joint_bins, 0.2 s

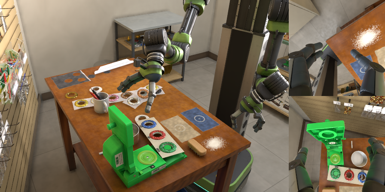R joints -19 48 77 17 -73 110, 815 9 314, 63 -14 -76, -23 -97 0, 126, tips 0 -84 140, 12 83 141, -12 83 141. L joints 23 -7 130 41 -107 120, 397 282 93, 0 0 -100, 58 -82 0, 70, tips 0 44 144, 12 -43 145, -12 -43 145. Torso joints 599. Base. Camera 1387 571 827, -63 -57 -53, -67 74 1

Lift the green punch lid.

128 105 166 127 113 133 255 128 128 128 128 128 128 128 128 128 128 128 128 128 128 128 141 128 128 128 128 128 128 128 128 128 128 128 128 128
